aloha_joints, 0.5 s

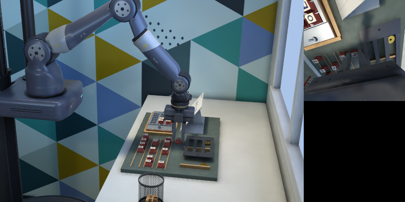R joints 0 66 70 1 44 -91, 589 3 45, -1 1 -100, 100 1 -1, 23. Torso joints 531. Base. Camera 736 -1555 785, -15 92 -36, 99 17 2
[-0.001, 1.159, 1.228, 0.015, 0.762, -1.590, 0.21, 0.531, 0.000, 0.000, 0.000]

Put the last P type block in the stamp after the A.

[-0.001, 1.177, 1.220, 0.015, 0.750, -1.591, 0.21, 0.531, 0.000, 0.000, 0.000]
